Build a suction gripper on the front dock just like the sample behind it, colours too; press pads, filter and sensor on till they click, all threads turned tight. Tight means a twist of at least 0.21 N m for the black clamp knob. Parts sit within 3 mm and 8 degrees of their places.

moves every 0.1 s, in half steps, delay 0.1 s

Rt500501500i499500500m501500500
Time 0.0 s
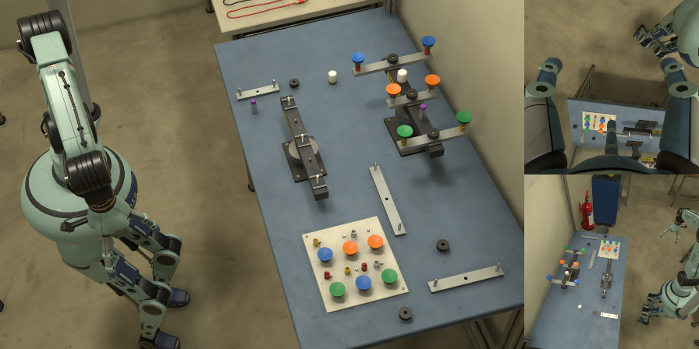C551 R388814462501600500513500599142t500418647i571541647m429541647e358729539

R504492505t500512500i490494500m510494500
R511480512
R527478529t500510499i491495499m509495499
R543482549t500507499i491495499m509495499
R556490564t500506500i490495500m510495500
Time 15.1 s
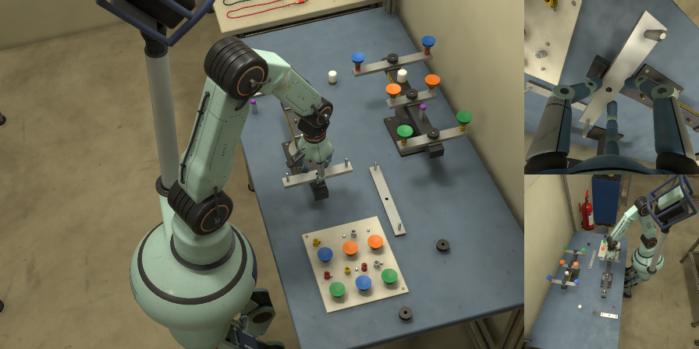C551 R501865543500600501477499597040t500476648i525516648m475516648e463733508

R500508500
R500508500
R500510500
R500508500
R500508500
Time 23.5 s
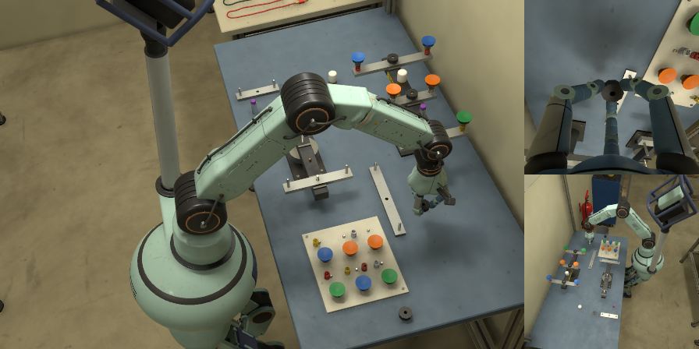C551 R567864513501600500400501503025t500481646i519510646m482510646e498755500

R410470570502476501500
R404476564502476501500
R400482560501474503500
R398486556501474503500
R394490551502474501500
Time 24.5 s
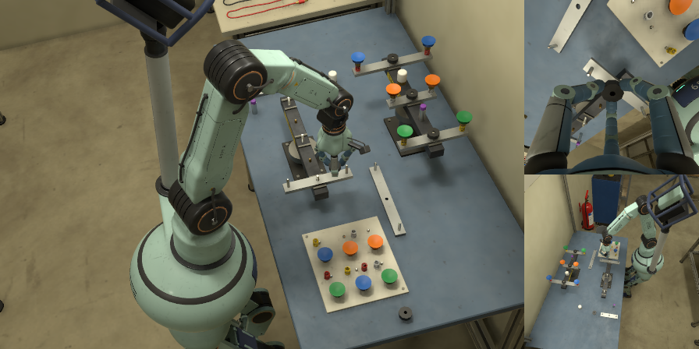C551 R511855541501600501410501456025t500481646i519510646m482510646e463733504

R450526508501488503500
R479524503502494501500
R496518502
hold
Rt500519490m526487484
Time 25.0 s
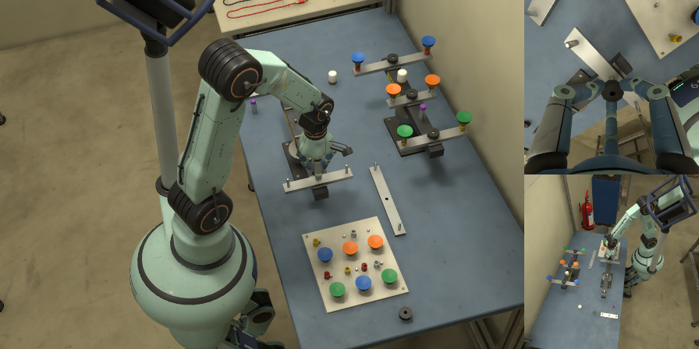C551 R502861542500600501414500449025t500481646i519510646m482510646e460732505

hold
hold
hold
R500502500
R500506500
R500508500i473487484
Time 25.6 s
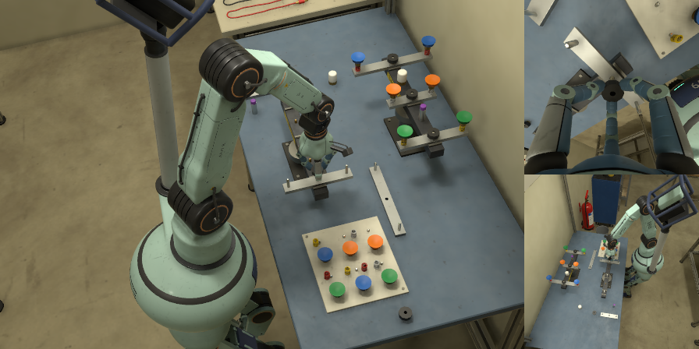C551 R502861542500600501414500449025t500481646i519510646m482511646e461732505

R500510500
R500510500
R500510500
R500510500
R500510500
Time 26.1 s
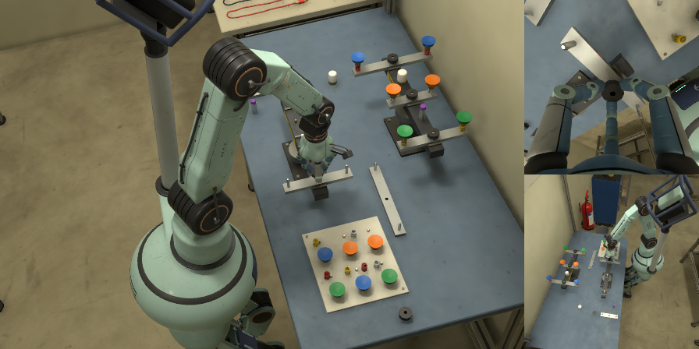C551 R502864542500600501414500449025t500481646i519511646m482511646e462733507

R500510500
R500510500
R500510500
R500510500
R500508500
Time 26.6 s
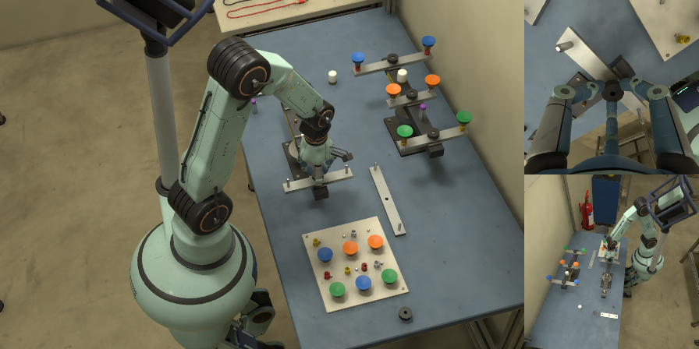C551 R502867542500600501414500449025t500481646i519510646m482511646e464734508

hold
Rt500519491i473488484
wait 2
R498502499499544502500
R500504500499586502500
R501504498500602500500
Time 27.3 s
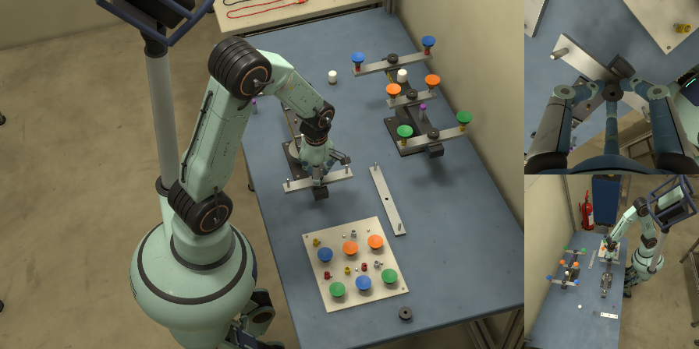C551 R502867542499600501405500469025t500481646i519511646m482511646e465734508

R499502497500606500500
R498504499500604500500
R498504499499606502500
R498502499499606502500
R500504500500604500500
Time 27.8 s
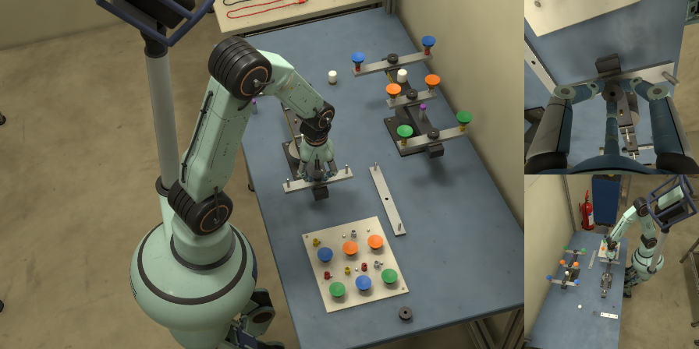C551 R502867542500600500421499561025t500481646i519511646m482511646e465734508

R498504499500604500500
R498502499500606500500
R500504500500604500500
R500504500502604501500
R500502500502606501500
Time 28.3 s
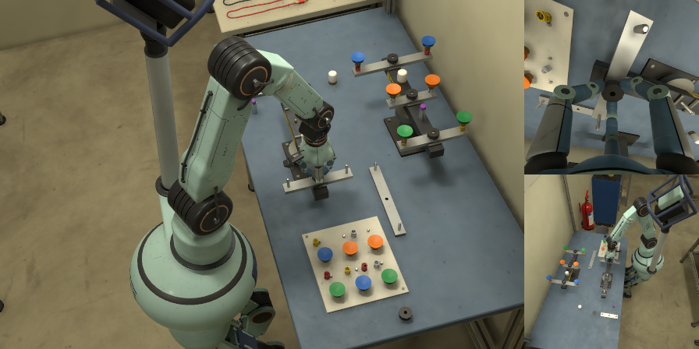C551 R502867542500600500507500600025t500481646i519511646m482511646e465734508

R500504500499604502500t500518491i472489484
R500504500499604502500
R500502500500604500500
R500502500500606500500
R500504500500606500500
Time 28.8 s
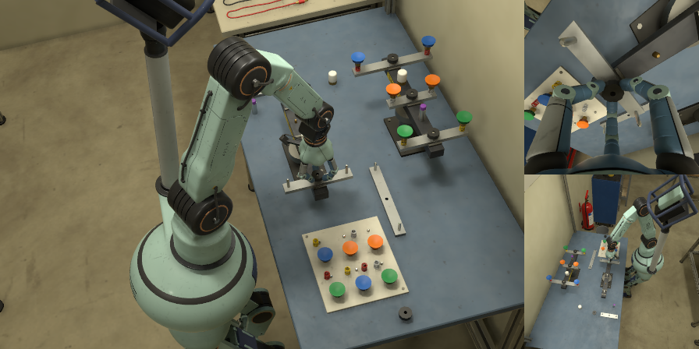C551 R501867542500600500586500551025t500481646i519511646m482511646e465734508

R500504500500604500500
R500502500500604500500
R500504500500606500500
R500504500500606500500
R500502500502604501500
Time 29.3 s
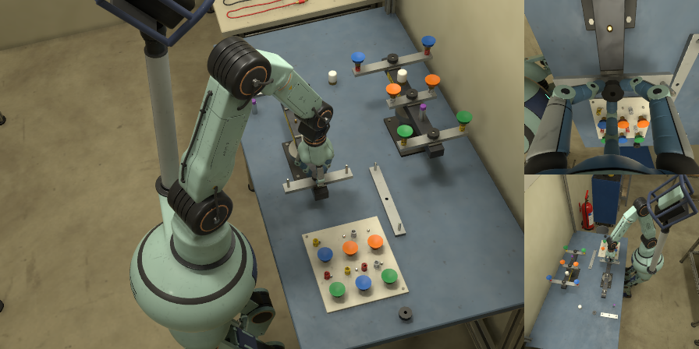C551 R501867542500600500590500457025t500481646i519511646m482511646e465734508

R501504498501606503500
R501504498499606502500
R500502500500604500500
R500504500500604500500
R501504498499604502500
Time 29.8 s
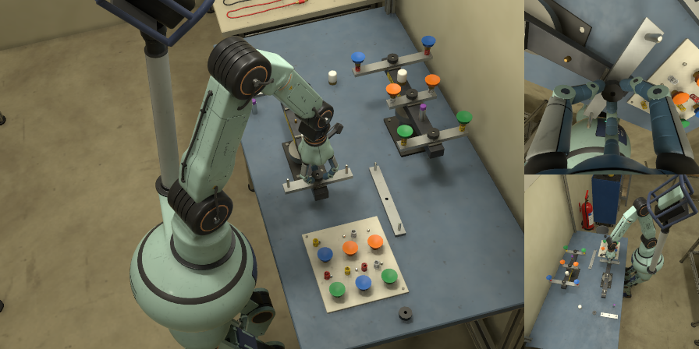C551 R501867542500600501514501401025t500481646i519511646m482511646e465734508

R501502498499604502500
R501504498500598500500
R499504497500562500500
hold
hold
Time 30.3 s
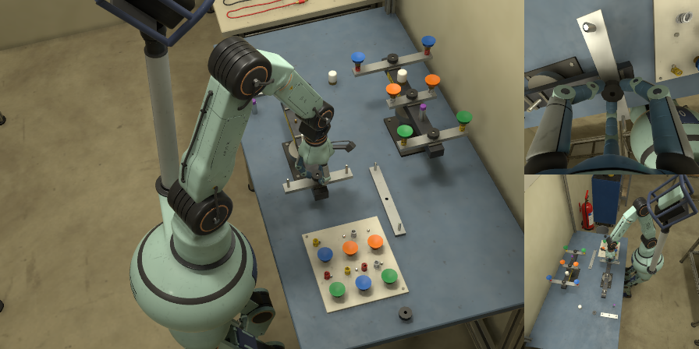C551 R502867542500600501443501418025t500481646i519511646m482511646e465734509

hold
Rt500510496i485494493m514493493
R499504497500498500500t500501500i499500500m501500500
R499504497500490500500t500498500i502501500m498501500
R499504497499478502500t500496500i503502500m497502500
R499502497499444502500t500494500i505503500m496503500
R498500499500410500500t500494500m496503500
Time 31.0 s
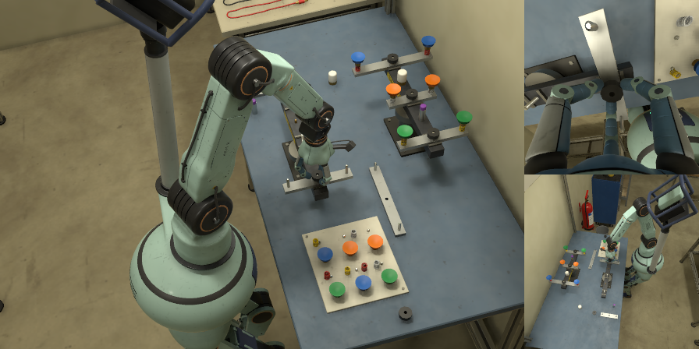C551 R502868542499600501450500413031t500477646i521512646m479512646e465734509

R500500500501394498500t500495500i502501500m498501500
R500500500501392498500t500498500
R500498500500390500500
R500498500500392500500t500501500
R500500500500392500500
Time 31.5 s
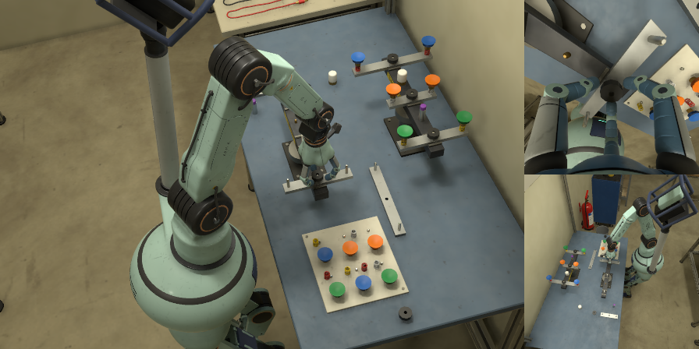C551 R501868542500600500541501409040t500471646i524514646m476514646e465734509

R500500500500390500500
R500500500500390500500
R500500500500390500500
R500500500500390500500
R500500500500392500500
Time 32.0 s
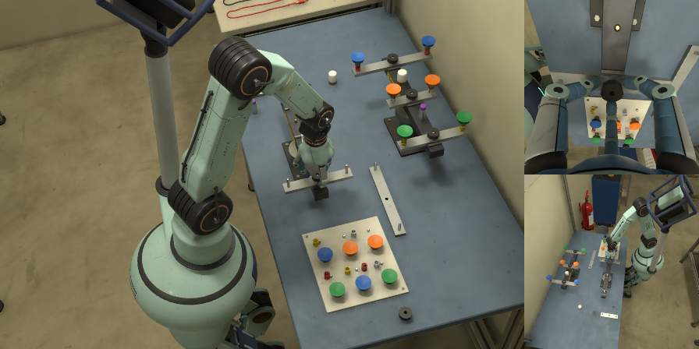C551 R501868542500600500599500488040t500472646i524514646m476514646e465734509

R500500500500392500500
R500500500500390500500
R502498501500390500500
R502498501500392500500
R500500500500392500500
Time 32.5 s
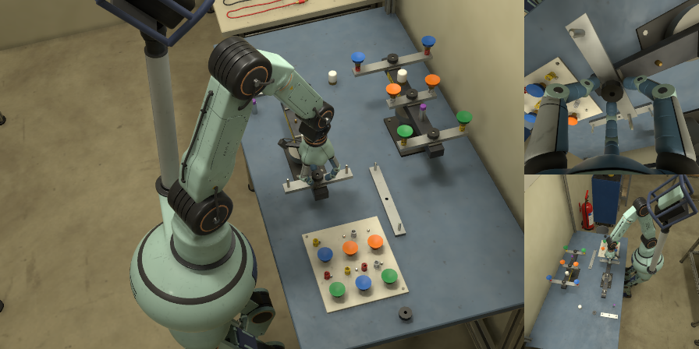C551 R502867542500600500561500579040t500472646i524514646m476514646e465734509

R500500500500390500500
R500500500500390500500
R500500500500392500500
R500500500500392500500
R500500500501390498500
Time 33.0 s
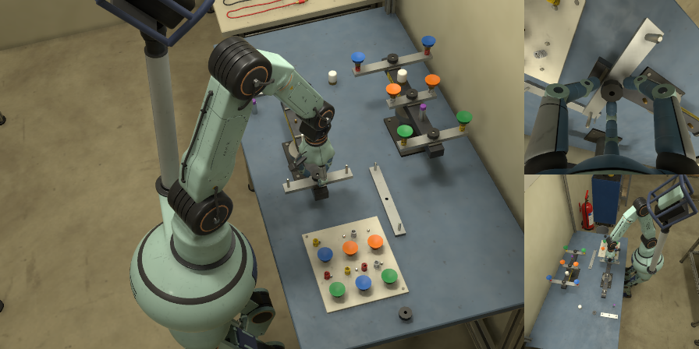C551 R502867542499600500465500594040t500472646i524514646m476514646e465734509

R500500500501392498500
R498500499500390500500
R500500500500392500500
R500498500500392500500
R500498500500392500500
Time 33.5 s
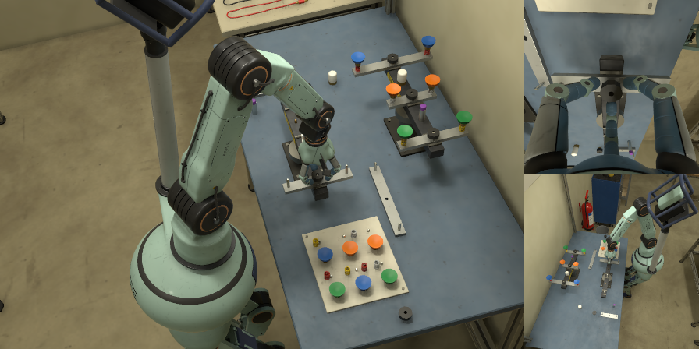C551 R502867542499600501402499518040t500472646i524514646m476514646e465734508

R500500500501398498500
R500500500501436498500
R500500500500478500500
hold
hold
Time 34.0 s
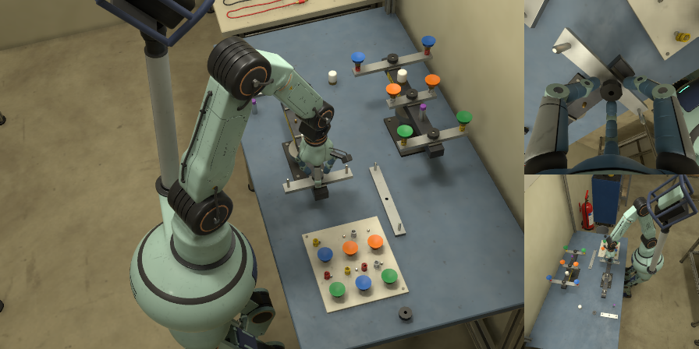C551 R502867542500600501413500451040t500472646i524514646m476514646e465734508

Rt500505500i497498500m504498500
hold
Rt500505500i497498500
Rt500505500i497498500m504498500
Rt500499500i497498500m504498500
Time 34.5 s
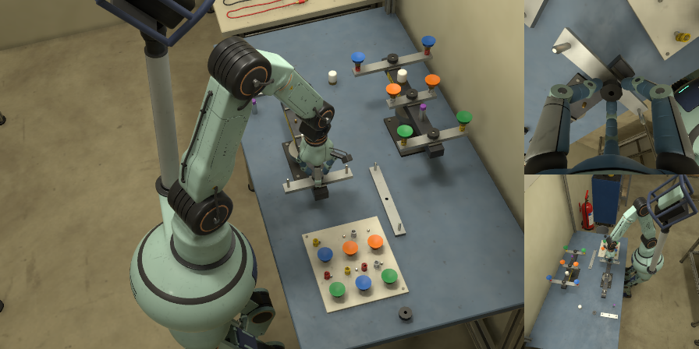C551 R502867542499600501413500451032t500477647i521512646m479512646e465734508

Rt500499500i497498500m499500500
Ri496498501m499500500
Rt500510497i491495496m510494496
Rt500516494i484491491m518490491
hold
R500500500500506500500t500516493i483490490m519489490
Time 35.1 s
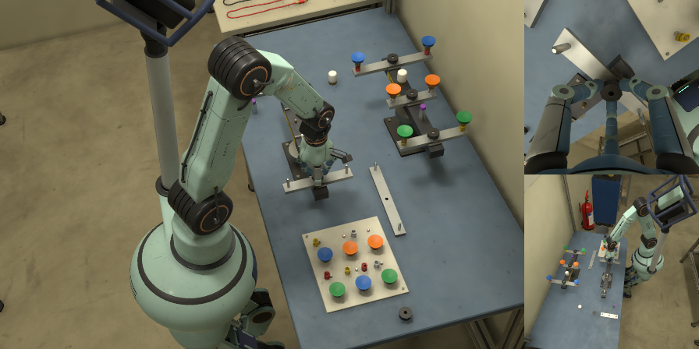C551 R502867542499600501413500451026t500478647i518510646m481511646e465734508

R500500500500546500500t500515493
R500500500500588500500
R500500500500606500500t500516492i481490489m519487489
R500500500499608502500t500518491i479489487m521485487
R500500500499612502500t500520490i476488485m523484485
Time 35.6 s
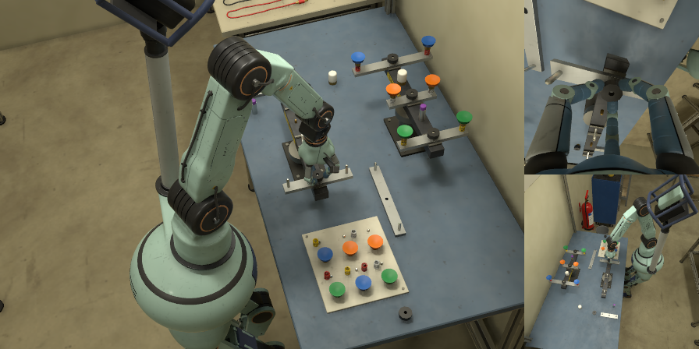C551 R502867542500600501401500513026t500479646i518510646m482512646e465734508

R500500500500612500500i475487485m524483484
R500498500500612500500t500520490
R500498500500610500500
R500500500499610502500
R500500500499610502500
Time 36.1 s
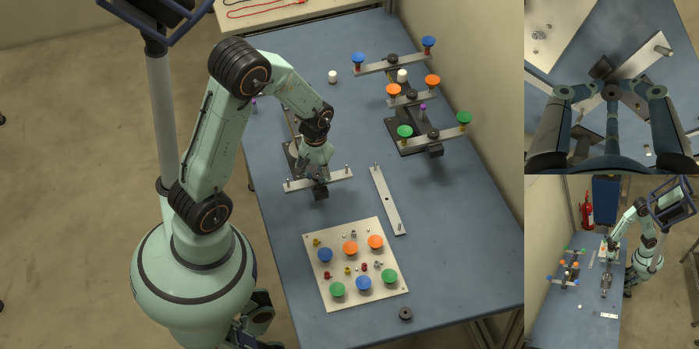C551 R501867542500600500462500592025t500479646i518510646m482512646e465734508

R500498500500612500500
R501498498500612500500
R501500498500610500500
R501500498500612500500
R501498498502612501500i475488484m523482484
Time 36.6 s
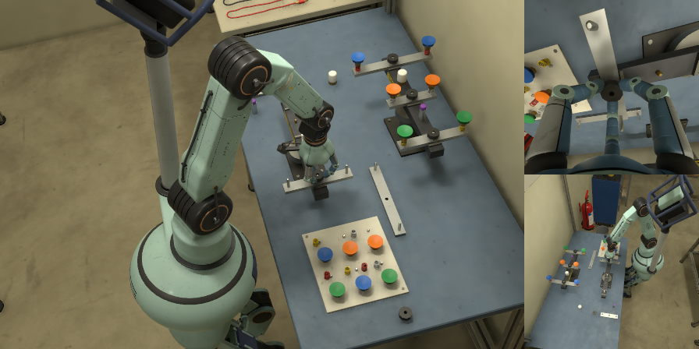C551 R501867542500600500560500580025t500480646i518510646m483512646e465734509

R501500498502610501500
R501500498500610500500
R501498498500612500500
R501498498500612500500
R501500498500610500500
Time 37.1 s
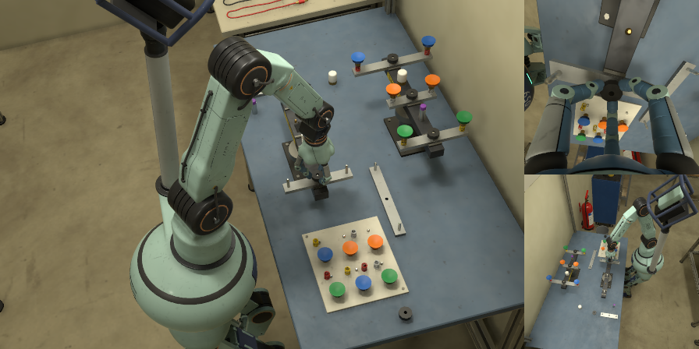C551 R502867542500600501599500487025t500479646i518510646m482512646e465734509

R501500498500610500500
R499498497500610500500i475489485
R499498497500610500500
R499500497500610500500
R498500499500610500500
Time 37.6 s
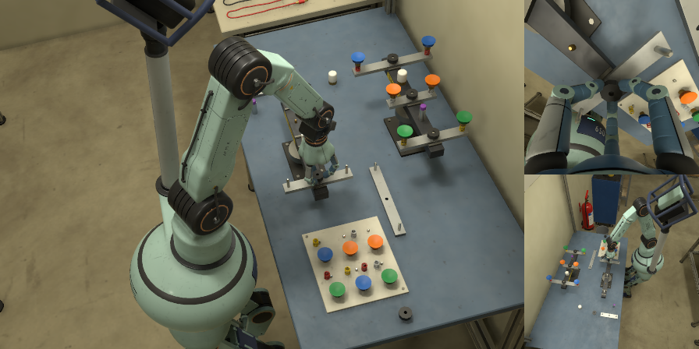C551 R502867542500600500540500408025t500479646i518510646m482511646e465734509

R498498499500612500500
R498498499499612502500
R498500499500604500500
R498500499500566500500
R498498499500522500500
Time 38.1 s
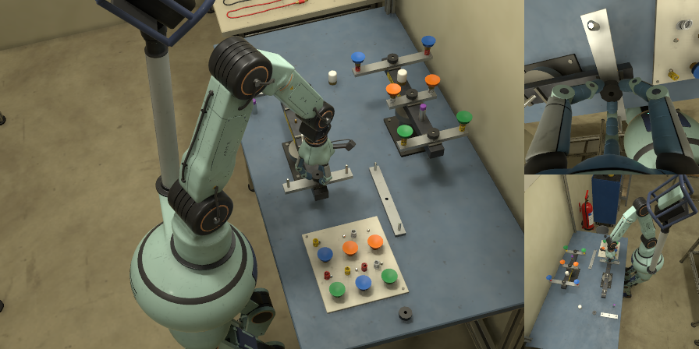C551 R502868542500600501446500416025t500479646i517510646m482511646e465734509

hold
hold
Rt500516493i481492490m518486489
R498498499500496500500t500506498i493497497m507495497
R498498499500490500500t500499500i501500500m499501500
R497500501500476500500t500497500i503502500m498502500
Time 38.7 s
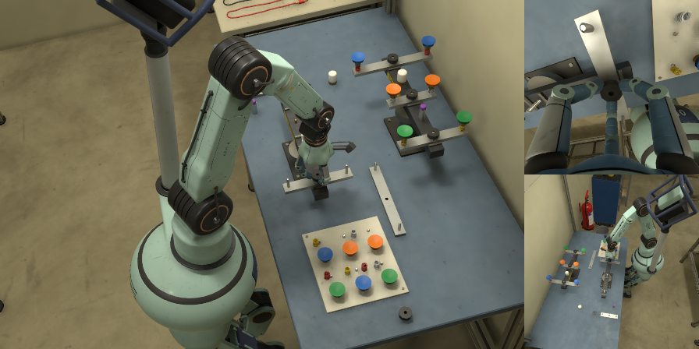C551 R502867542500600501444500417027t500478647i518510646m481511646e465734508

R499500502500442500500t500496500i504502500m496503500
R500500500500410500500m497502500
R500500500500396500500m498501500
R500500500500392500500i501501500
R500500500500390500500t500499499i502501500m499500500
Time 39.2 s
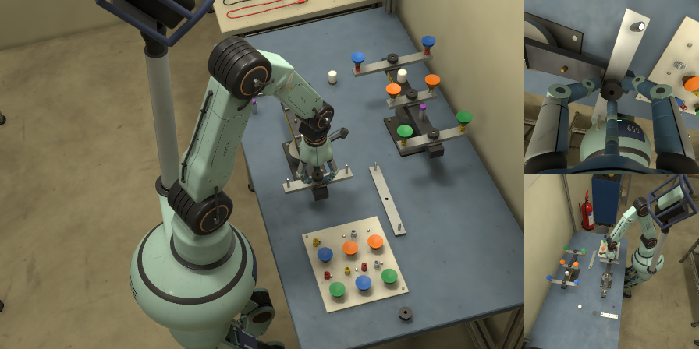C551 R501867542500600500511501401036t500474647i522512646m478514646e465734509

R500500500500390500500
R500500500500392500500t500499500m498500500
R500500500500392500500i501501500
R500500500501392498500
R502500501501392498500
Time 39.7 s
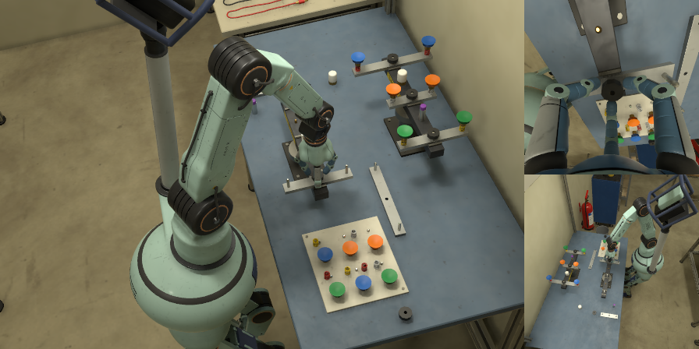C551 R501867542500600500591500458039t500473646i524514646m476514646e465734509

R500500500500390500500
R500500500499392502500
R500500500500392500500
R500500500500390500500
R500500500500392500500
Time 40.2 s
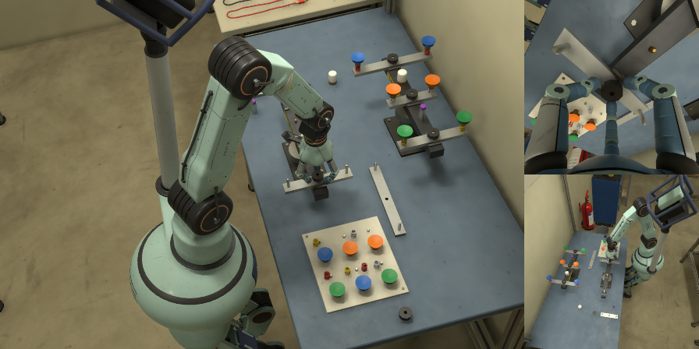C551 R501867542500600501583500556040t500473647i524514646m476514646e465734509

R500500500500390500500
R500500500500390500500
R500500500500390500500
R500500500501392498500
R500500500501392498500
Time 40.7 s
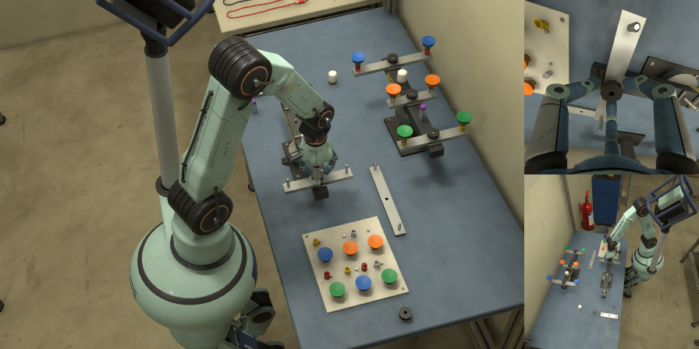C551 R501867542499600501494499600040t500473647i524514646m476514646e465734509

R500498500500392500500
R500498500500390500500
R500500500500392500500
R500500500498392499500
R500500500501390498500
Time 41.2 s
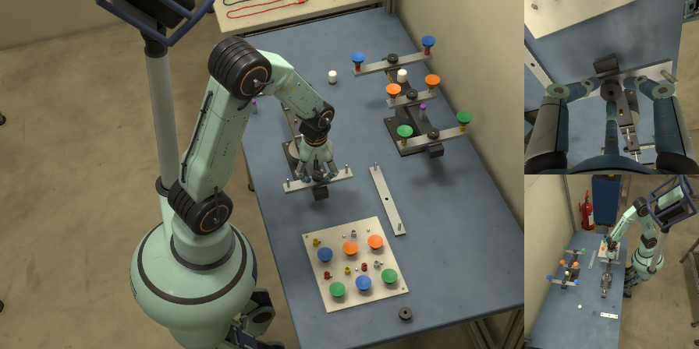C551 R501867542499600500412499547040t500473647i524514646m476514646e465734508

R500500500501390498500
R500500500500392500500
R500500500500398500500
R500500500500436500500
R500500500
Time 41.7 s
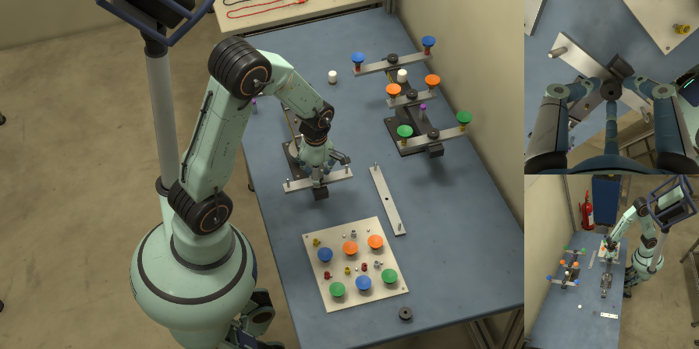C551 R501867542499600500411500454040t500473647i524514646m476514646e465734508

R500500500500496500500
hold
hold
Rt500505500i496498500m504498500
hold
Rt500505500
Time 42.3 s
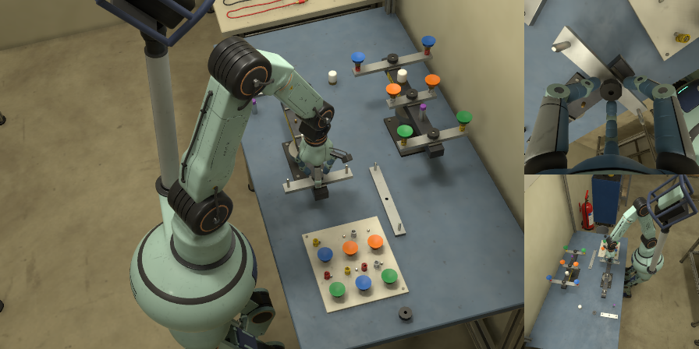C551 R501867542499600500413500450038t500474647i524514646m476514646e465734508

Rt500500499i496498500m504498500
Rt500499500
Ri496498501m503498501
Rt500503499i496498499m503498499
Rt500512495i487492493m513492493
Rt500520491i478487486m523487486
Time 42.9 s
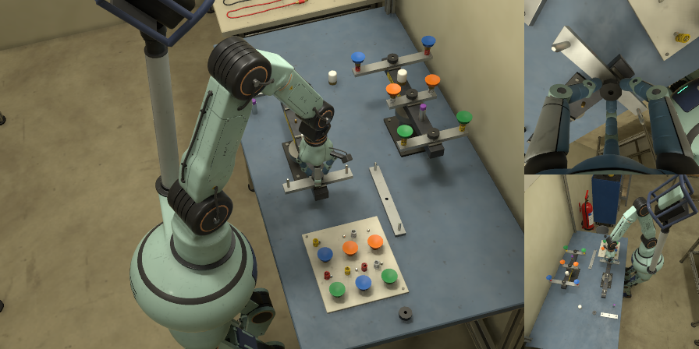C551 R501867542499600500413500450029t500476647i519511647m481511647e465734508

Rt500521490i475485484m525486484
R500500500500508500500i476486484
R500500500500544500500
R500498500500582500500
R501498498500600500500
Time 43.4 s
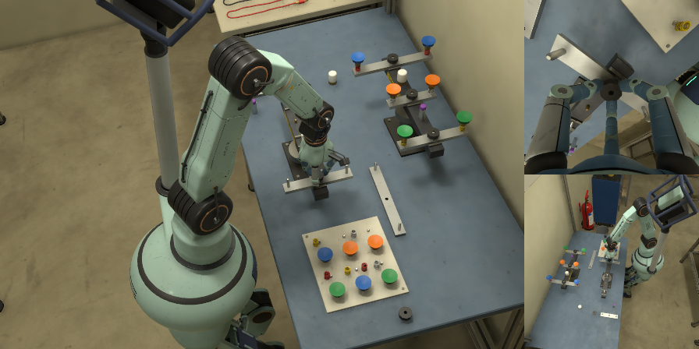C551 R501867542499600500404500471026t500478646i517511646m483510646e465734509

R501500498500604500500
R501498498500604500500
R501498498500602500500
R501500498499604502500
R501498498499604502500
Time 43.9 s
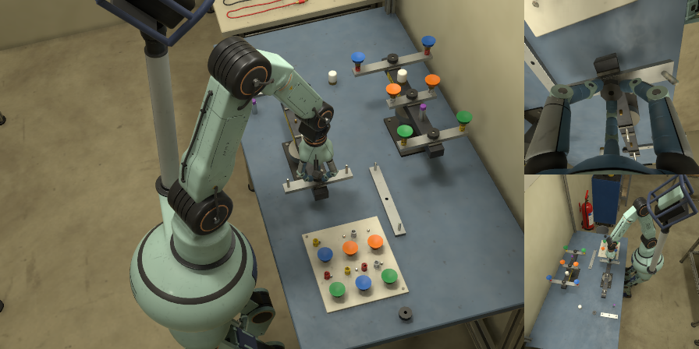C551 R501867542500600501421500562026t500478646i517511646m483510646e465734508

R499498497500606500500
R499500497500604500500
R499498497499604502500
R498498499499604502500
R498500499500604500500
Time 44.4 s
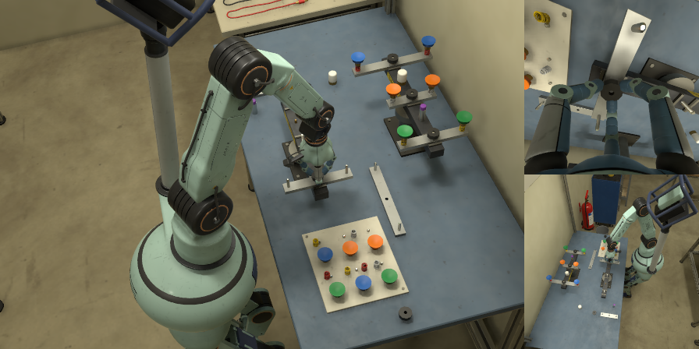C551 R502867542499600500508500600026t500478646i517511646m483510646e465734509

R499498497500604500500
R498498499500602500500
R498500499500602500500
R498498499502604501500
R498498499502604501500
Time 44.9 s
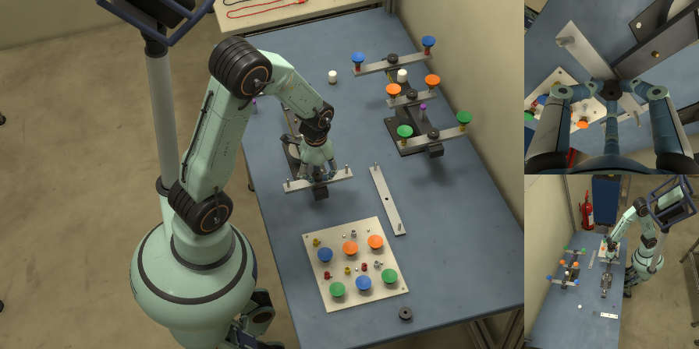C551 R502868542500600500587500550026t500478646i517511646m483510646e465734509

R498500499499604502500
R498498499499604502500
R498498499500604500500
R497500501500602500500
R497498501500604500500
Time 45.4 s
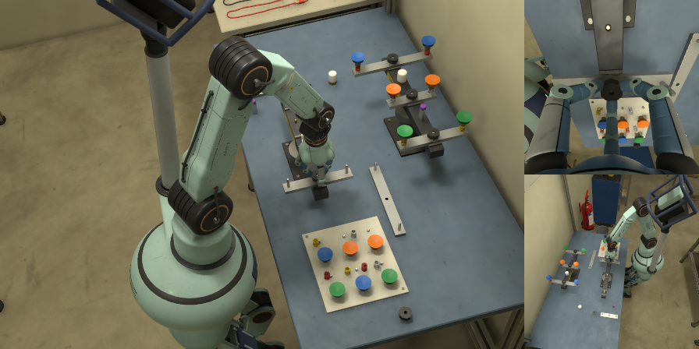C551 R502868542500600500590501456026t500478646i517511646m483510646e465734509

R500498500500604500500
R500500500500604500500
R500498500500604500500
R500498500500602500500
R500500500500604500500
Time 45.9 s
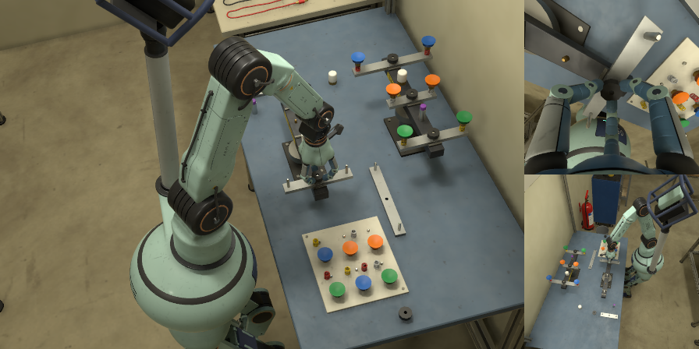C551 R502868542500600500514500401026t500478646i517511646m483510646e465734509

R500498500500604500500
R500498500500594500500
R500500500500560500500
R500498500500522500500i476484484m524487485
Rt500517492i479486487m521489488
